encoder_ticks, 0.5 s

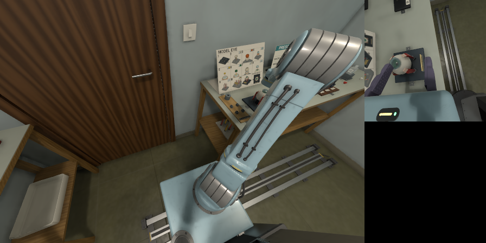R joints 63 25 9 106 -93 34 -84, 328 -544 178, 0 -77 -63, -100 0 1, 72. Torso joints 459. Base. Camera 11 158 601, 59 -22 -78, -35 -94 0
2763,2337,2154,3249,987,2439,1087,72,459,0,0,2048

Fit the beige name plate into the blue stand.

done
